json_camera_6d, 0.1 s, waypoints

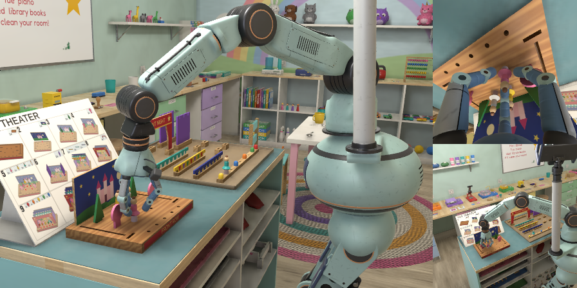R -196 148 1065, -8 94 32, -98 -3 -18, 35, tips 0 -26 146, 23 13 147, -22 13 146. Base. Camera 476, 2 -97 -25
{"arm": {"position": [-0.196, 0.148, 1.065], "rotation": [0.157, 0.331, -0.931, -0.984, -0.028, -0.176], "gripper": 0.035, "thumb": [0.000, -0.026, 0.146], "index": [0.023, 0.013, 0.147], "middle": [-0.022, 0.013, 0.146]}, "base": [0.000, 0.000, 0.000]}

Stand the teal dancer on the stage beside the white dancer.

{"arm": {"position": [-0.194, 0.111, 1.057], "rotation": [0.157, 0.324, -0.933, -0.984, -0.028, -0.176], "gripper": 0.037, "thumb": [0.000, -0.026, 0.146], "index": [0.024, 0.014, 0.147], "middle": [-0.022, 0.013, 0.146]}, "base": [0.000, 0.000, -0.001]}
